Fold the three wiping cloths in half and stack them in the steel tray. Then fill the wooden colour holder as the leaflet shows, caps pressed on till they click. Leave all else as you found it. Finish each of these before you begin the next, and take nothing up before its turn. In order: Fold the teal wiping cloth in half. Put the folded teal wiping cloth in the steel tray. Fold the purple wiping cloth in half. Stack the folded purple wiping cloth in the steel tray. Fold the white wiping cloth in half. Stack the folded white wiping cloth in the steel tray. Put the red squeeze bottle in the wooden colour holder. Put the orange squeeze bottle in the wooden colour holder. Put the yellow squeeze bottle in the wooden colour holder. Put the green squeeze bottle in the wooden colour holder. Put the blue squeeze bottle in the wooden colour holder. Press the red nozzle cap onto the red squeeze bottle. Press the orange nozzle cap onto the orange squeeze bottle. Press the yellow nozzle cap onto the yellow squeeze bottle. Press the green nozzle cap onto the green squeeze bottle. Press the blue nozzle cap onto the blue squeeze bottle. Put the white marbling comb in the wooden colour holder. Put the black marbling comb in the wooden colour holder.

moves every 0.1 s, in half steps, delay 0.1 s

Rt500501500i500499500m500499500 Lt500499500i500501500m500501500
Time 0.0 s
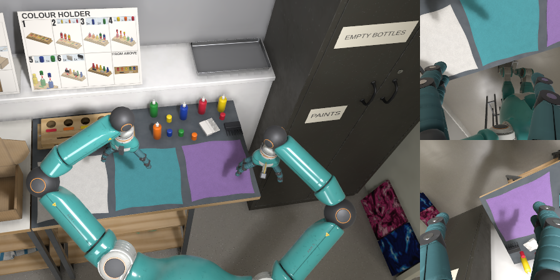C556 R584828436500600500402500518126t500425646i512574647m488574647e634792385 L468820438500600501598500482126t500575645i512426647m488426647e414797402

R494502502500502500500t500503501i500498501m500498501 L500502500500502500500t500497501i500502501m500502501
R485506505500508500500t500506503i500495502m500495502 L499508503500508500500t500493503i500505502m500505502
R470512511500514500500t500502501i500498501m500498501 L496514506500514500500t500498501i500502501m500502501
R458516515500520500500t500511503i500491502m500491502 L494520508500520500500t500489503i500509502m500509502e494520508
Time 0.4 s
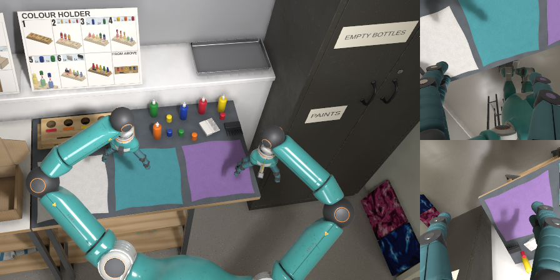C556 R582829437500600500403500522125t500429647i512571648m488571648e633792386 L468821438500600501598500478125t500571647i512429648m488429648e413798402

R446518517500524500500t500500498i500499499m500499499 L495526510500524500500t500500498i500501499m500501499
R439522519500526500500t500500497i500499498m500499498 L495530510500528500500t500500498i500502499m500502499
R435524521500530500500t500503497i500497498m500497498 L493530511500530500500t500497498i500501499m500501499
R435524521500530500500t500508502i500494501m500494501e450492528 L493530511499530498500t500491502i500507501m500507501
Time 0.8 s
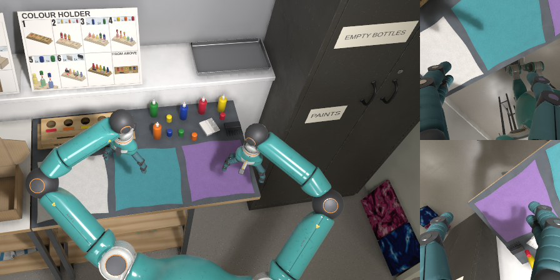C556 R570833441501600500408501540118t500432646i512567647m488567647e625792392 L467827440500600501592500460118t500568646i512433648m488433648e412801403

R433524521500530500500t500502500i500498500m500498500e448492527 L493532511499530498500t500499499i500501499m500501499
R433524521501530502500t500503499i500496499m500496499e446496527 L493532511500530500500t500498499i500508499m500508499
R434524523501530502500t500507499i500491499m500491499 L494530513500530500500t500494498i500508498m500508498
R436524522500530500500i500494500m500494500 L494530513500530500500t500491499i500510499m500510499
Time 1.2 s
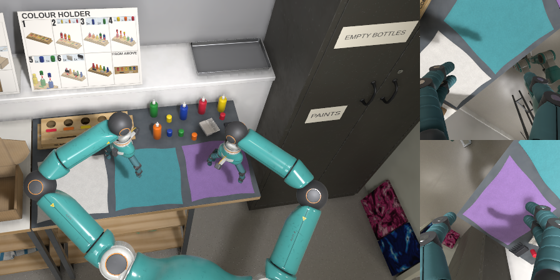C556 R555839445500600500420500560106t500438646i512561647m488561647e613790398 L465834443500600501580500440106t500563646i512440647m488440647e410804403

R435524521500530500500t500509501i500494501m500494501 L493530511500530500500t500492500i500504500m500504500
R433524521501530502500t500498500i500497500m500497500 L493532511500530500500t500493500i500505500m500505500
R433524521501530502500t500505499i500490499m500490499e436504518 L493532511500530500500t500494500i500505500m500505500
R436524522500530500500t500507499i500491499m500491499 L493530511500530500500t500494500i500506500m500506500
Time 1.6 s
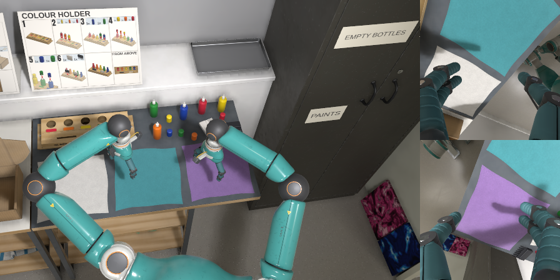C556 R540844450500600500436500577093t500444646i512554647m488554647e600792404 L463841445500600500564500423088t500552646i512448647m488448647e409807403

R433524521502530499500t500509499i500490499m500490499 L493530511500530500500t500493500i500505500m500505500
R433524521502530499500t500508500 L494530513500530500500t500493500i500506500m500506500
R434524523500530500500t500507500i500495500m500495500 L494532513499530498500t500493500i500511500m500511500
R434524523501530502500t500507500i500495500m500495500 L493532511500530500500t500494500i500506500m500506500
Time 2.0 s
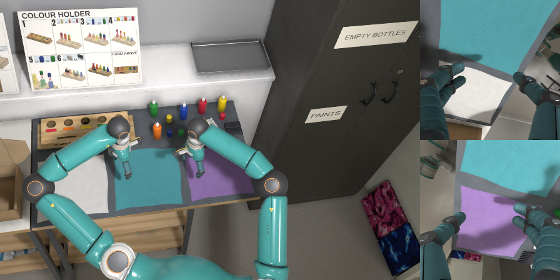C556 R526849455501600500456500590072t500454646i512543646m488543646e585795408 L462847448500600500544500410073t500544646i512454646m488454646e408809403

R439522519501528502500t500507500i500495501m500495501 L495528510502528499500t500494500i500505500m500505500
R445520517502524499500t500504500i500495500m500495500e432520498 L496526508500526500500i500505500m500505500
R456516513502520499500t500505500i500495500m500495500e442516497 L496520508500520500500t500495500i500505500m500505500
R468510511501514502500t500505500i500495500m500495500e459514497 L496516506500514500500t500496500i500505500m500505500
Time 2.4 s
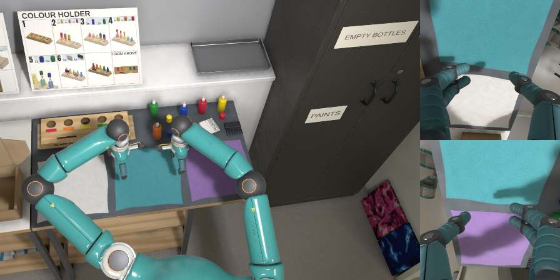C556 R513854459501600500475500597060t500461646i512537647m488537647e569800409 L461854450500600500525500403059t500538646i512462647m488462647e407811403

R483506506501508502500t500507499i500495500m500495500 L499508503500508500500t500496499
R494504502t500516497i500488498m500488498 Lt500488498i500509499m500509499
Rt500505499i500496499m500496499 L500500500t500496500i500503500m500503500
Rt500496501i500502501m500502501 Lt500502500i500500501m500500501
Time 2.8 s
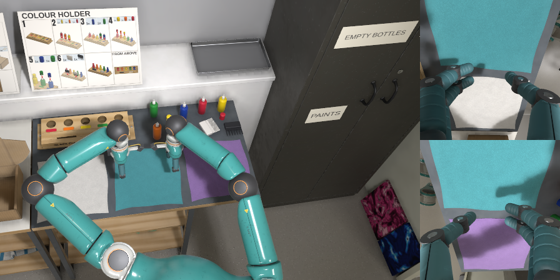C556 R509855460500600500480500598039t500473644i512529646m488529646e563802409 L461855450500600500520500402044t500530645i512469646m488469646e407811403

Ri500505501m500505501 Lt500506501i500498501m500498501
hold
R500502500 L500502500
R500506500 L500506500
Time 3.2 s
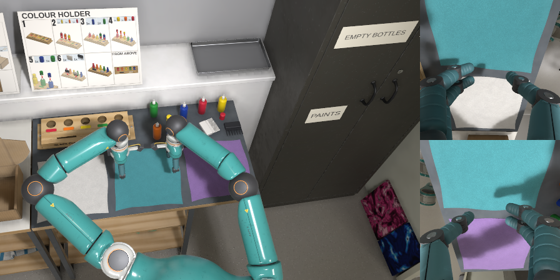C556 R510855460500600500480500598049t500466646i512532646m488532646e563802409 L460855450500600500520500402049t500534645i512468647m488468647e407811403

R500512500 L500514500
R500520500 L499522503
R502528499 L499528503
R502534499 L499532503
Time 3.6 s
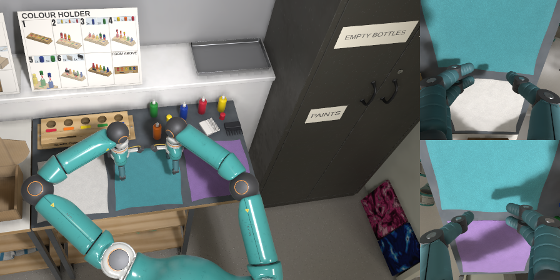C556 R510859460500600500480500598050t500466646i512533646m488533646e564803409 L460859451500600500520500402050t500534646i512468647m488468647e406812403

R502534499 L499534503e496500495
R502536499 L499536503
R502536499 L499536503
R502536499 L499536503
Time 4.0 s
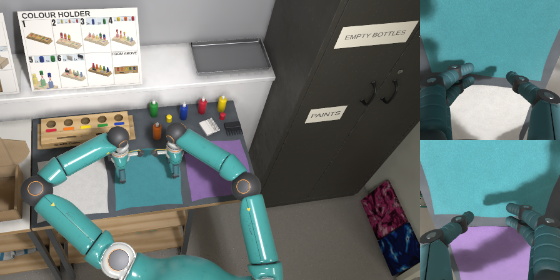C556 R510867460500600500480500598050t500466646i512533646m488533646e566806411 L460867451499600500520500402050t500534646i512468647m488468647e406813402

R502534499 L499534503
R502530499 L499530503
R500524500 L500526500
R500520500 L500518500
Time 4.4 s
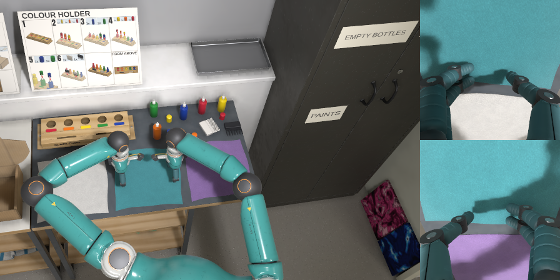C556 R510873460500600500480500598050t500466646i512533646m488533646e568809412 L460874452500600500520500402050t500534646i512468647m488468647e406814403

R500514500 L500512500
L500506500
Lm500499500
R500500500
